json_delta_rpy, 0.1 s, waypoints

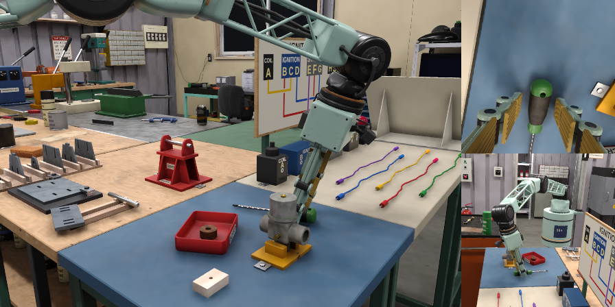R 961 -439 32, -7 30 -95, -97 -23 0, 56. Camera 272 -836 359, 73 63 -25, 65 -76 -1

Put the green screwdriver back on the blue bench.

{"arm": {"position": {"x": 1.9, "y": -8.0, "z": 61.8}}}
